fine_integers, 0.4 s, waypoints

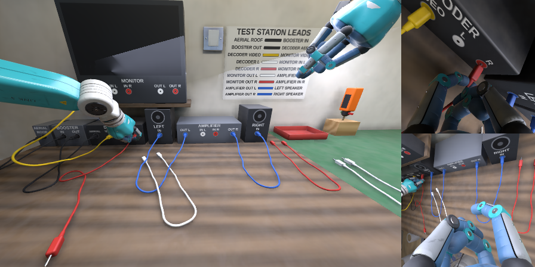R 491 -227 1084, 48 45 -75, -55 -52 -66, 0, tips 0 17 96, 15 0 123, 0 -16 69, -15 0 123. L 642 262 863, 64 3 -77, 77 4 64, 0, tips 0 -17 96, 7 0 119, 0 16 68, -7 0 119. Base. Head 0 20. Camera 169 0 1060, 94 0 -34, 0 -100 0
49150,-22747,108390,-22587,9740,-3626,0,0,1732,9604,1536,0,12312,0,-1619,6862,-1513,0,12310,64232,26206,86315,17768,18680,6768,0,0,-1748,9592,703,0,11924,0,1621,6848,-688,0,11941,0,0,0,17,3516

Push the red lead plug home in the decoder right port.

49239,-22741,108342,-22591,9745,-3614,0,0,2366,8527,1527,0,12315,0,-1723,7757,-1503,0,12313,65819,26425,86478,17736,18656,6804,0,0,-2318,8498,-967,0,10809,0,1665,7721,957,0,10828,12,2,0,10,3517
